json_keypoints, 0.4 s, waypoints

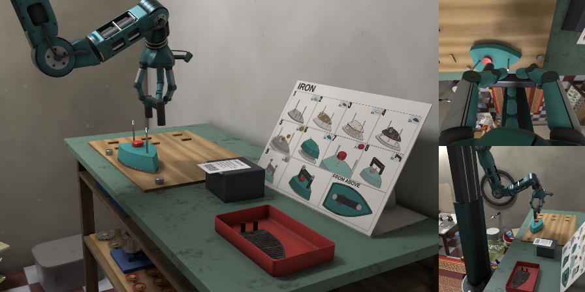R 430 138 206, -3 -1 -100, -33 -95 2, 25, tips 0 -18 150, 15 9 149, -23 13 152. Base. Camera 238 -1181 440, 26 93 -26, 96 -27 1
{"arm": {"points": [433.4, 139.5, 326.3, 437.1, 159.1, 205.9, 422.5, 117.1, 206.8], "thumb": [0.0, -17.9, 149.8], "index": [15.0, 8.7, 149.1], "middle": [-22.9, 13.2, 152.2]}, "base": [0.0, 0.0, 0.000]}

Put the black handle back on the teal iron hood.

{"arm": {"points": [404.2, 196.0, 334.0, 402.3, 208.7, 213.8, 394.3, 180.0, 214.5], "thumb": [0.0, -11.5, 146.7], "index": [4.9, 2.2, 143.4], "middle": [-4.0, 2.5, 142.9]}}
